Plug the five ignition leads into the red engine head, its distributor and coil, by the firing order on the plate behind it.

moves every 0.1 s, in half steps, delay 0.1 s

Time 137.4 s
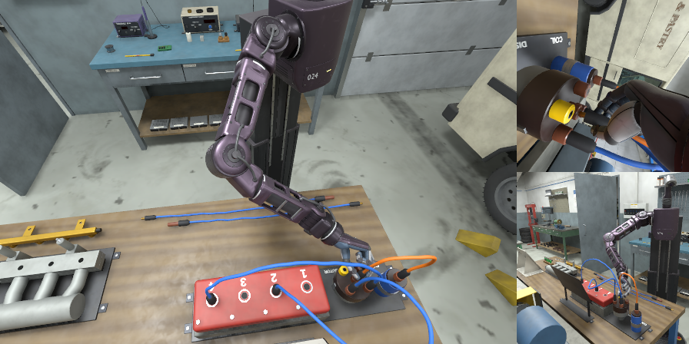C551 R566660294521548415597499523011t512527604i520551605m505549605r492536547l482535542e484597340

R499506503498500496500t509543471i496475487m499479487r500500501
R499512503498500495500t510545466i495473485m498477485
R496518502t510545466i496472485m497476485r499500500
R496522500t510542467m498478484r500500499
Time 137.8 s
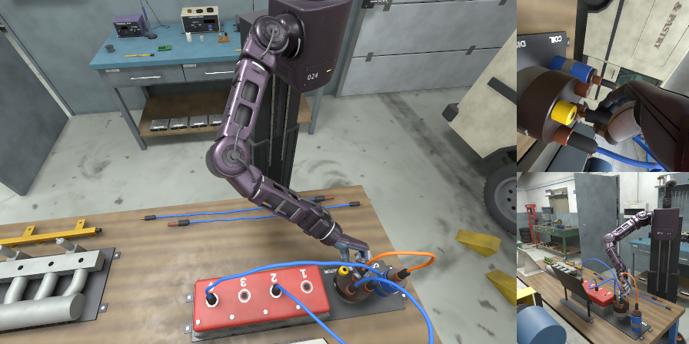C551 R566660294522547414597497523005t511531602i519551605m505546604r492536548l481535543e483598341

R496528500t511542468i495471485m498478485
R495534502l500500499
R494540505
R492540506
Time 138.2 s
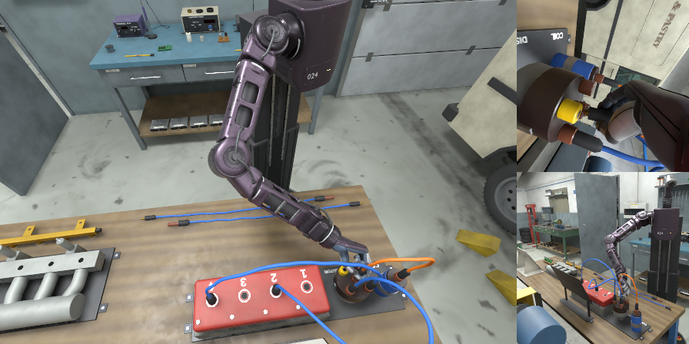C551 R566662293522545413597495523000t509535601i519550605m505541602r492536547l481535543e484601342

Rt512539469i495471484m498480486
hold
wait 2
R493532508
R491534504
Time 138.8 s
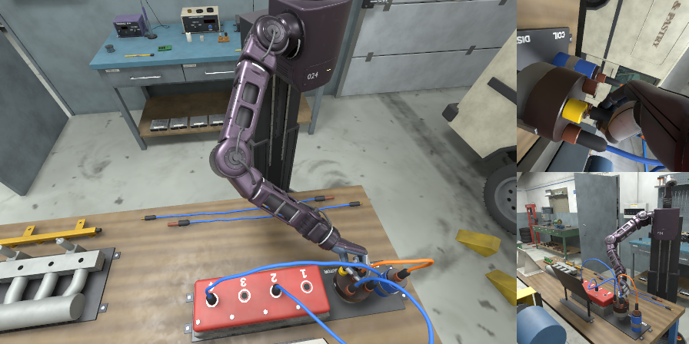C551 R565663292522545413597495522000t509536601i519549605m505541603r492536547l481535543e484602343

hold
hold
hold
hold
R498514514
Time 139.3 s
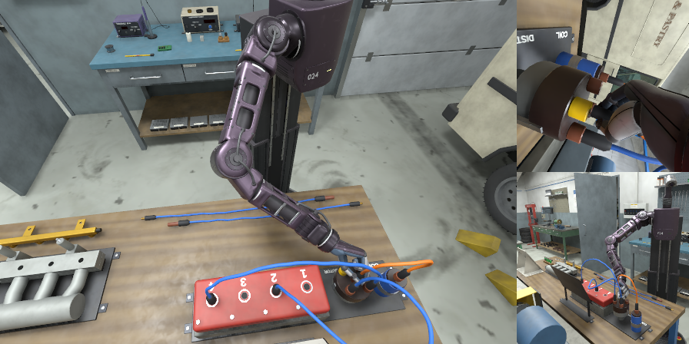C551 R565664291522545414597495522000t510537600i519549605m505541603r492536547l481535543e484603343

R501506517
R505498520
R506492524
R506492524t510539468i494470483m498481485
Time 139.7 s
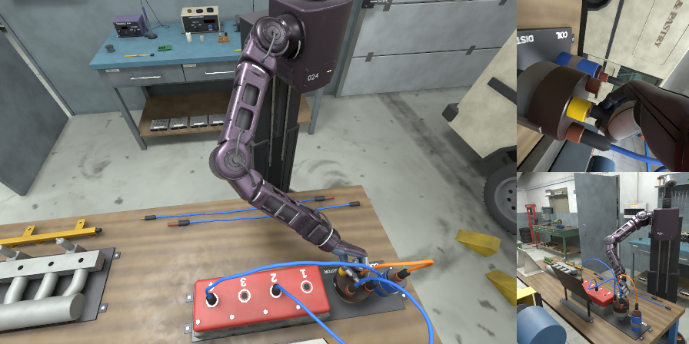C551 R565664292522546414597496522000t511537601i519549605m505540602r492536547l481535542e484602343

hold
hold
hold
Rt509537473i494474486m498484489r500500501l500500501
Rt504520490i497488494m500498497r500498502l501498502
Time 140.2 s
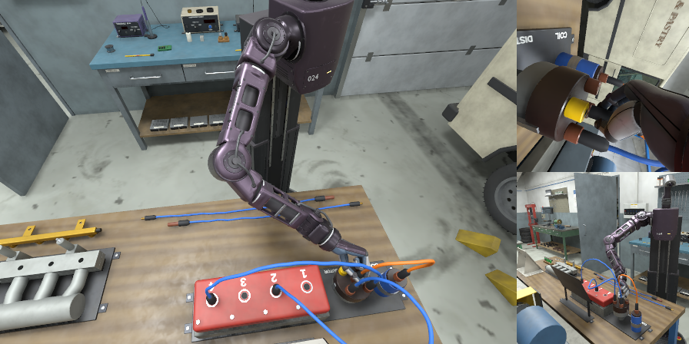C551 R566663292521546414597496522000t511536601i520548606m505539602r492536547l481535542e484601342

Rt502493501i500505499m500515502r500498505l501497505
Rt501484503i501511500m501520503r500498508l501498507
Rt502481503i501511500m500520502r500500508
Rt502485501i500509500m500512501r500500504
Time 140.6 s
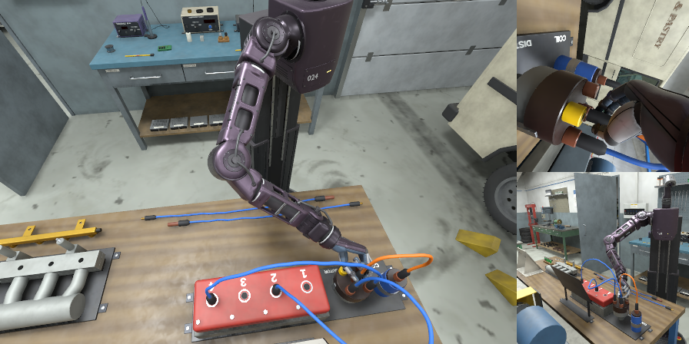C551 R566663294522546414597496523018t512524604i520556605m506555605r492533553l482532548e484601342

Rt501494500i499503500m500503500
Rt500501500m500499500
Ri500499500
hold
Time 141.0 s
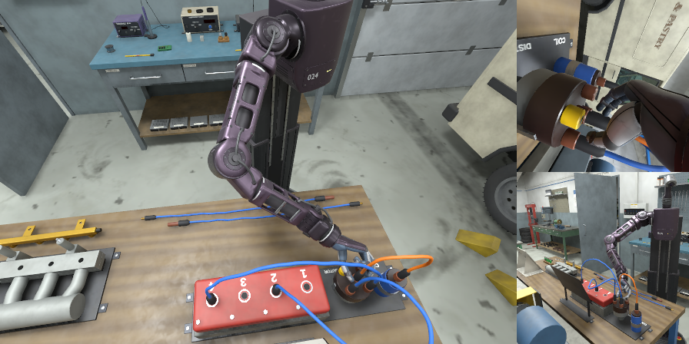C551 R566663294522547414597496523032t513516604i520561605m505561605r492534555l482533550e484601342

hold
R496498530
R493496558502500499500
R497494576510502493500e478494505
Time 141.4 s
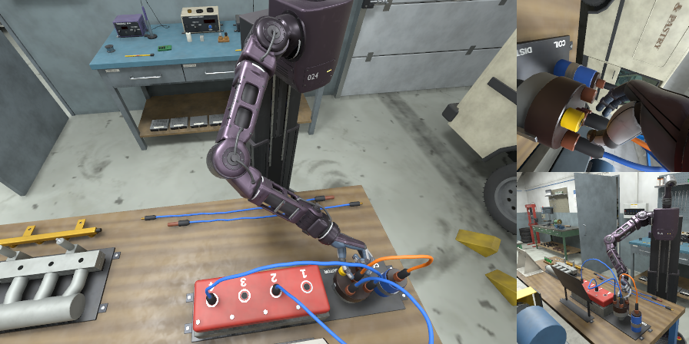C551 R565663298522547414597496523030t513518605i520561605m505560605r492534555l482533550e483601343

R504492577520506487500
R511494568528510483500
R515498557531512482500
R516498545532514483500
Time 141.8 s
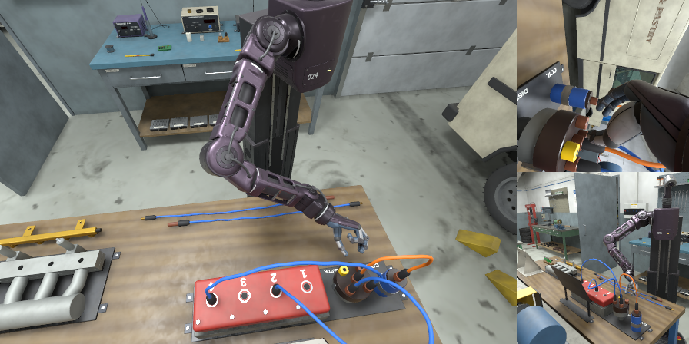C551 R566662312523557421597484517030t513518605i520561605m505560605r492534555l482533550e479600344

R519500542532514483500
R518500540531516486500
R517500538531516486500
R517502538532518488500
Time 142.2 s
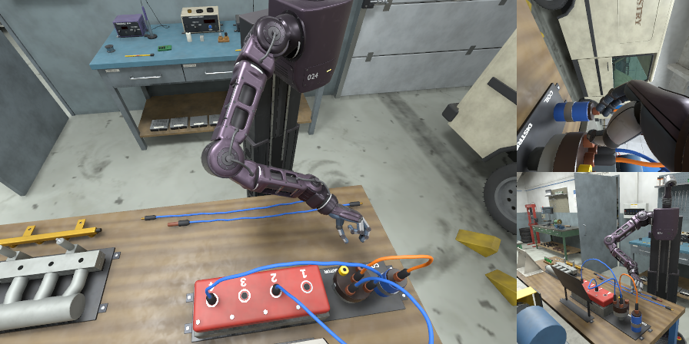C551 R569662320522569431596473503030t513518605i520561605m505560605r492534555l482533550e479603345

R516504537532518488500
R518502536530520489500
R517504534530520489500e514512502
R516506535530522489500e515512504
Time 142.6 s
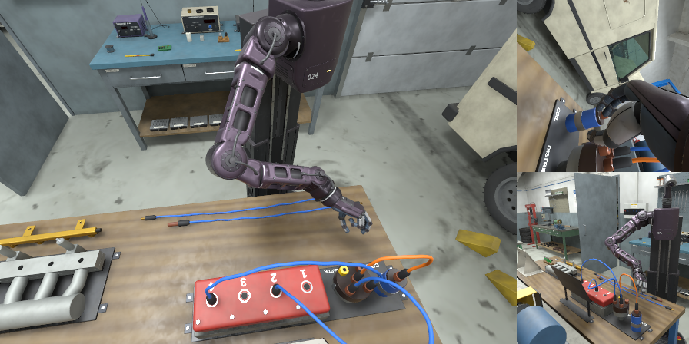C551 R572663327521581446593466484030t513518605i520561605m505560605r492534555l482533550e481605346

R516506535530522489500
R514506535530522489500
R515506533528524490500
R514508535529524491500
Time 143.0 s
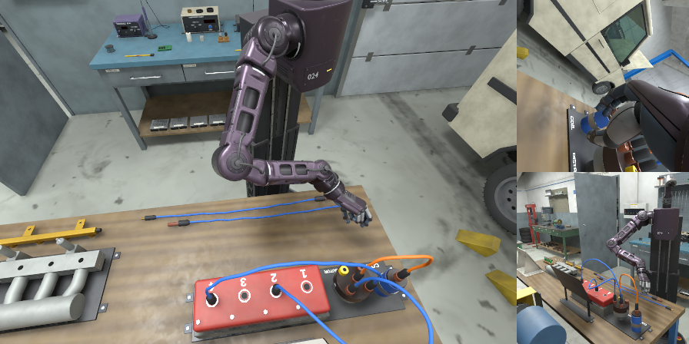C551 R575665335520591463585465460030t513518605i520561605m505560605r492534555l482533550e484608348

R515510533527524492500
R513510534526524490500
R513510534526526490500
R514512535526526490500
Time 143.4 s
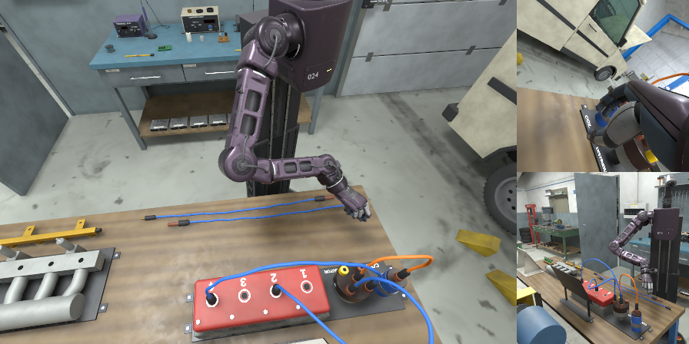C551 R578667343521595478574470439030t513518605i520561605m505560605r492534555l482533550e487613351

R514514535526526490500
R513514534526528490500e515524519
R512514536526528490500
R512516536525528491500
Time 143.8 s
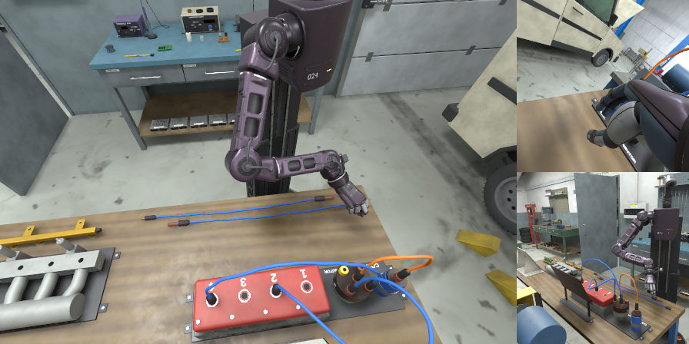C551 R580670350525597492558478422030t513518605i520561605m505560605r492534555l482533550e490619356

R512518536524528489500
R512520536522528490500
R513522538522528490500
R513524538522530490500
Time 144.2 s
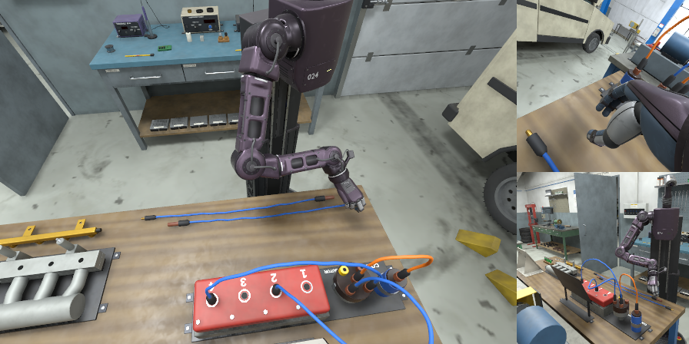C551 R583674357531595502540489409030t513518605i520561605m505560605r492534555l482533550e493625362

R514528542522528490500
R517536543516522493500e522524539
R521542543513516494500e525522537
R521544532e525518531
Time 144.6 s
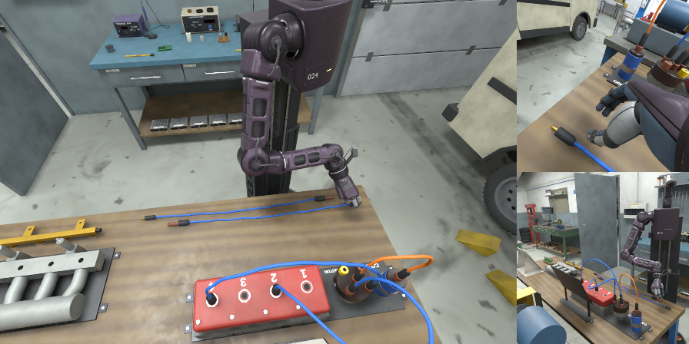C551 R586680366538592509523501403030t513518605i520561605m505560605r492534555l482533550e497631371

R519540522e520514524
R512526512e512508512
Re504502505
hold
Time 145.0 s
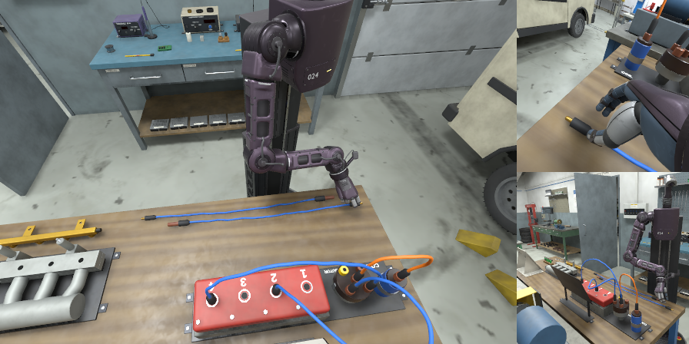C551 R589687370539592510521502402030t513518605i520561605m505560605r492534555l482533550e501634376

hold
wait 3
R501500497
hold
hold
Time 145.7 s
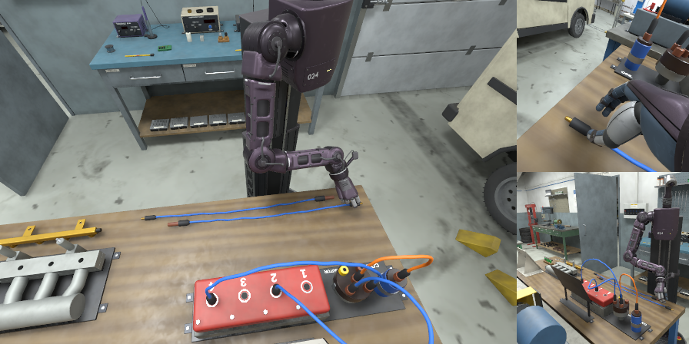C551 R589687370539592510521502402030t513518605i520561605m505560605r492534555l482533550e501634376

hold
R509518505500502500500
R517534508
R522544510
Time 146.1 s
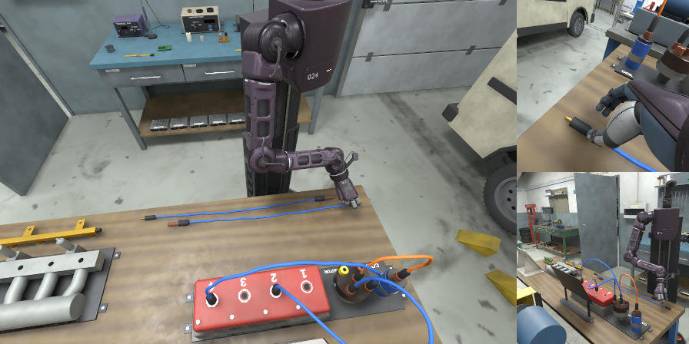C551 R590689370539592510520502402030t513518605i520561605m505560605r492534555l482533550e502634376

R519546509t500505500i500495500m500495500
R517540508
R513528505i500495500m500495500
R508514503t500505500i500495500m500495500
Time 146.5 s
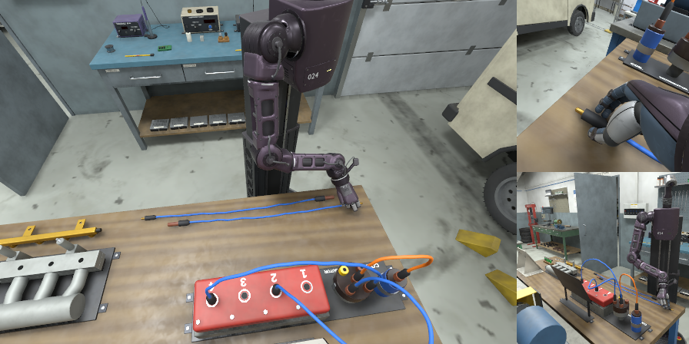C551 R593697371539592510520502402023t513521605i520557605m505557605r492534555l482533550e507636380

R503508503500500500500i500495500
Rt499504500i500495500m500497501
Rt499500500i500499500m500497501
hold
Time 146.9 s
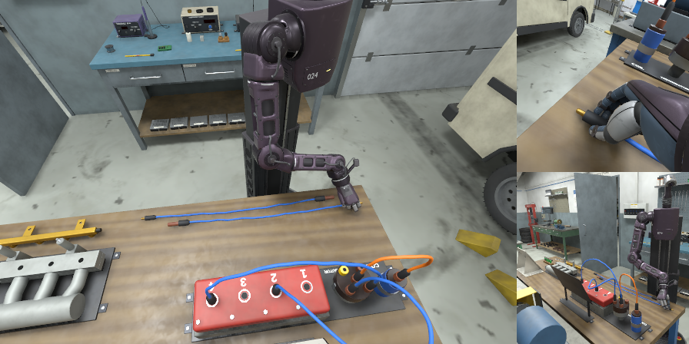C551 R594698371539591509520501402015t513525605i520553606m506552604r492534555l482533550e508636381

Rt501507498i499496499m499501501
Rt501515496i499493498m499498500r500500498l500500498
Rt502521493i498490497m499495498
Ri498489496m499493498r500500497
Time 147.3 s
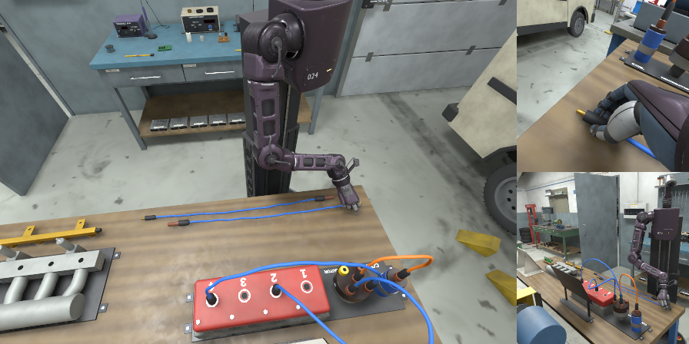C551 R594698371539591509520501402012t512527604i520552606m505552604r492534554l482533549e509636381

Rl501500498
Ri499489496m500492498r500500498
R498492501500498500500m500493498r500500498l501501498e497496488
R497468499498496501500r500500498l500500498e488492479
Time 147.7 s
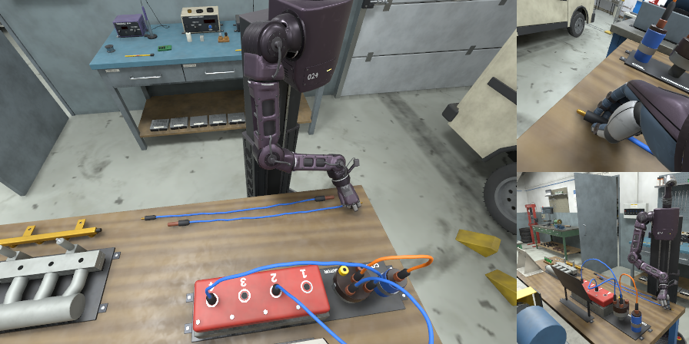C551 R594698371539591509520501402009t512529604i520550605m505551603r492534552l483533547e509636381

R496442491492488501500t502513495i498491497m499495498r500500498l500500498e479488468
R492428488484478503500t502511497i498493498r500500498l500500498e470484458
R488430483478470505500t502511496r500500498
R487436482476468506500t503514495i499491497r499501498l500501499
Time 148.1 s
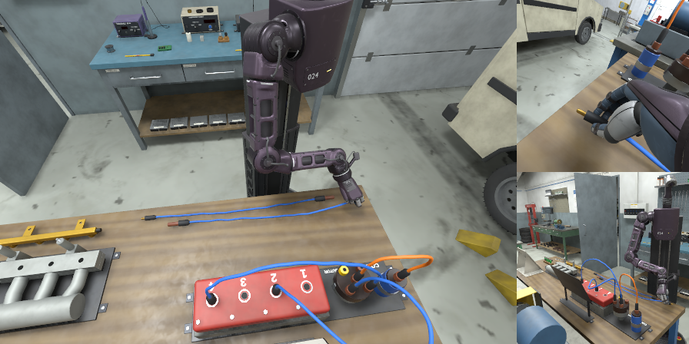C551 R593689370538592507528496404009t512529604i520550605m505551604r492534550l482533545e505634375

R489444481476468504500t503516494i499490496m500494497
R492450482476470504500t503517494m500493497
R493456485476470504500i498489496m500492497r500501499l500501499
R495460485474472505500t502518494m500493497e487472462
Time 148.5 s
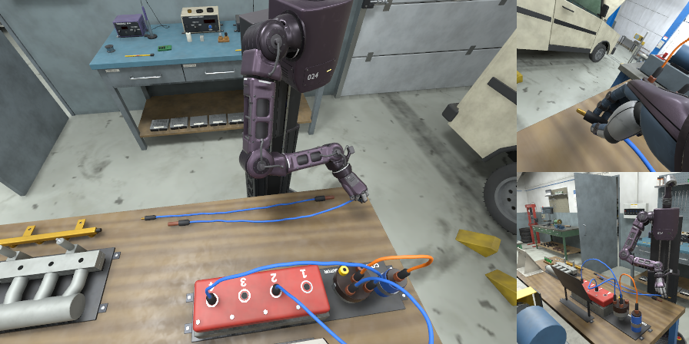C551 R590677365534594499549482415009t513529604i521550605m505550604r491534548l482534544e499629366

R495462485472472506500
R498464486472472506500
R499466487472472506500
R499470487470474507500
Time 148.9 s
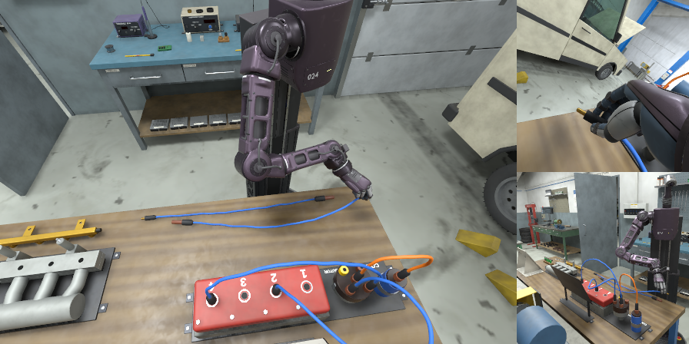C551 R589668361531594486567468433008t513529604i521550605m505550604r492535547l482535543e497623359

R501472487469476505500
R501472488469476505500
R504474489470476507500
R503476488469476509500e504476474
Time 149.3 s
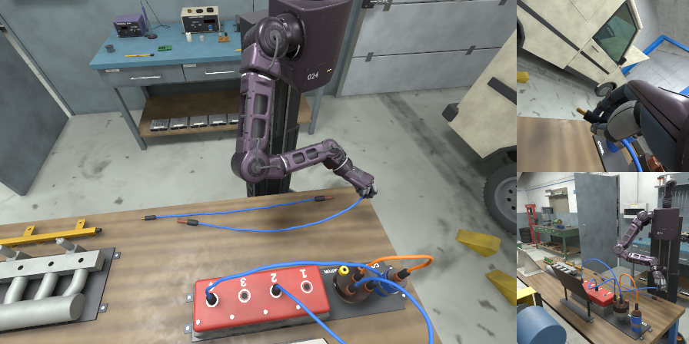C551 R588662358532591473577459451008t513529604i521550605m505550604r492535547l482535543e495619355

R506478489467478510500t502515495i498491497m500495498r500501500e506478475
R506480489467480508500t501512496i498492498m500496498e506480480
R508482490467480510500
R508484490469482509500i498492497
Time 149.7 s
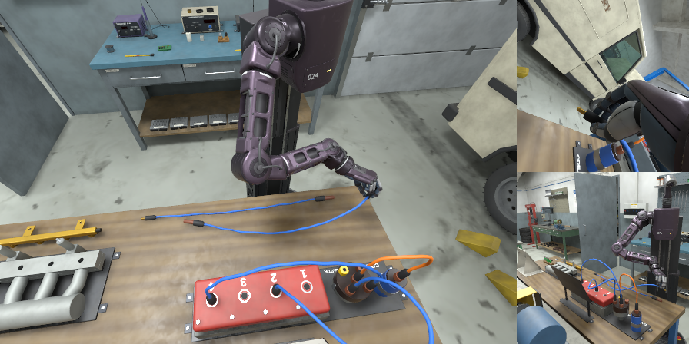C551 R589657355532584456587455477009t514528605i520550606m506550604r492536547l482535543e496615350

R507488492475486509500
R505494496483492506500
R504496498491496504500
hold
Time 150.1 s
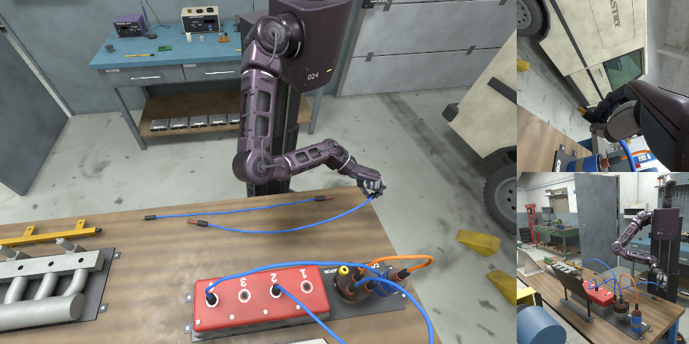C551 R590655353532579447590457491009t514528605i520550605m506549604r492536547l482535543e497612347

Rt500514495i498491497
Rt500516494i498490497m499495498
Rt500518493i498489496m499494497
hold
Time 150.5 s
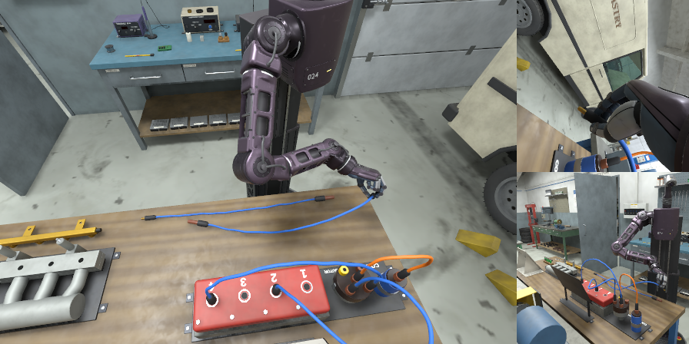C551 R590655352531578446590458492009t514528604i519551606m505549604r492536547l482535543e498612347

hold
hold
R502500504
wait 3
B501497499
Rt499517493 B502487497
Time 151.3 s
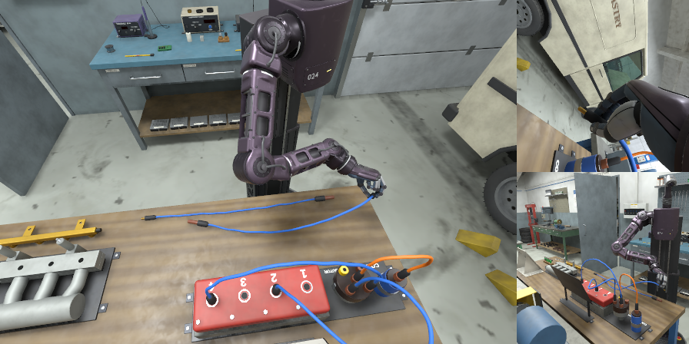C551 R590655353531578446590458492008t514529604i519551606m505549604r492536547l482535543e498612347

B504474494
B507461492
B508453490
B509448489
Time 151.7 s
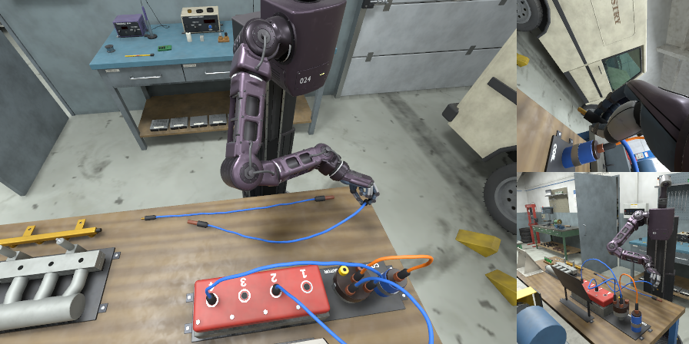C551 R580655344530578445590458490008t513529604i519550605m505549604r492536547l482535543e489612342

Rt499511496i500492497m500496498 B509449488
B508455490
B506465492
Ri499494498 B504478495
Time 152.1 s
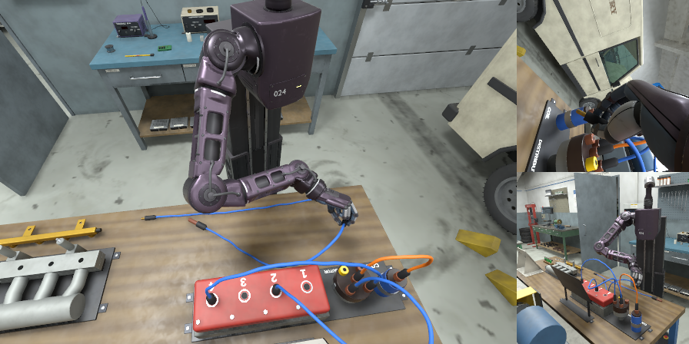C551 R561655328529578445590458487009t511528604i520549605m505550604r492536547l482535543e470612329

B501491498
hold
hold
hold
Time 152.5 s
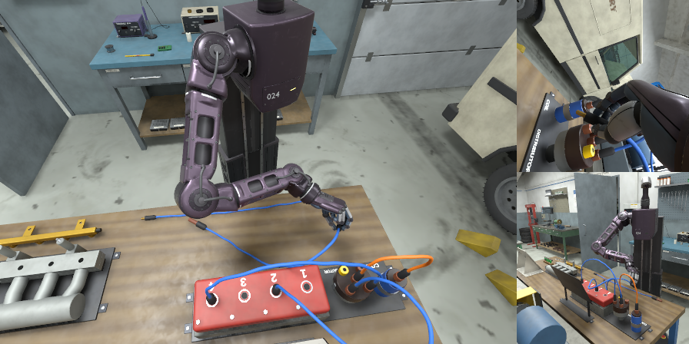C551 R558655326528578444590458487009t511528604i520549605m505550604r492536547l482535543e465613326

Rt502512497
hold
hold
hold
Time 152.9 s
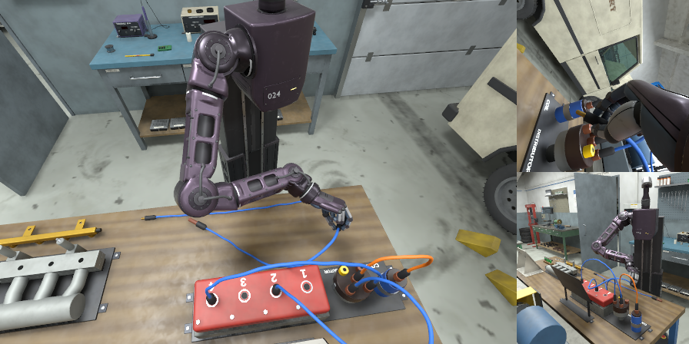C551 R558655326528578444590458487010t511528604i520549605m505550604r492536547l482535543e465612326

R505498502498500501500
R511496491492498506500
R521492479485496511500
R527492472479494516500
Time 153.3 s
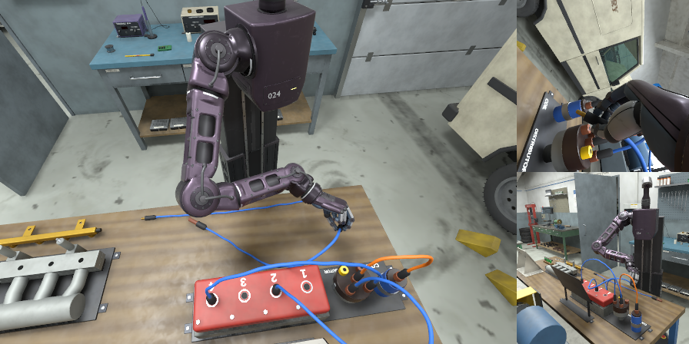C551 R559654325527577442591460489010t511528605i520549605m505550604r492536547l482535543e465612326

R529492472473492519500t502513496i498493498
R527494472470490520500
R524494476470490520500
R521496478472490521500e535480484
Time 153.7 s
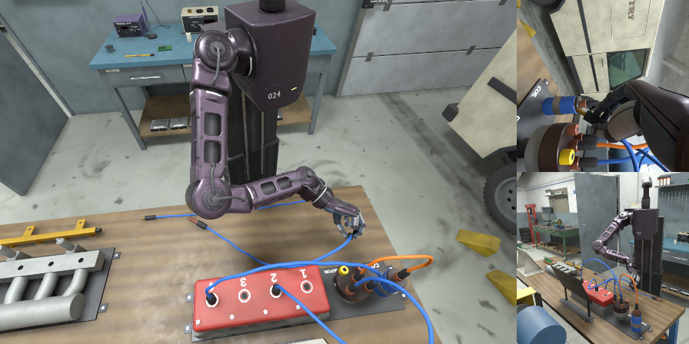C551 R564653318521567429596471501010t513528605i520550606m505550604r492536547l482535543e472609323

R518500477472490521500e535478484
R520502476473490523500t501514495i499491497
R519504474473488523500t500513496i499492497
R517506470475488522500t500515495i499491497m500495498
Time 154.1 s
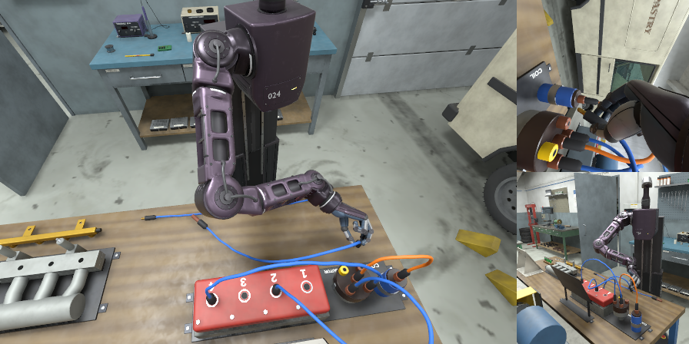C551 R568653312517556419598487512010t513528605i520550606m505549604r492536547l482535543e479606320

R514510467478488519500t500513496i499492497m500496498
R514510463485492511500
R511510462
R506506475
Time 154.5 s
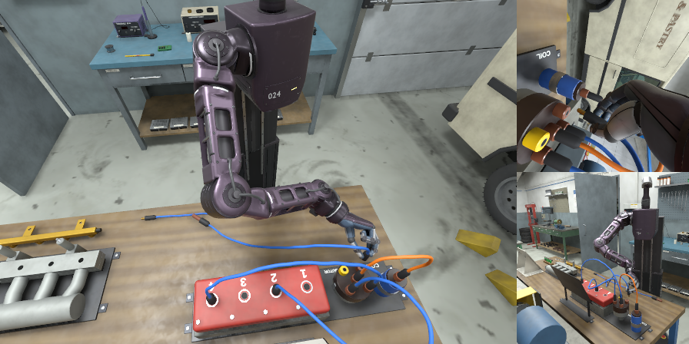C551 R570654306518546413598500520009t513528605i520550605m505549603r492536547l482535543e483603318

hold
Rt500516495i498491497
R502498504501500502500t500518494i498490497m499494498
Rt500520492i498489496m499493497
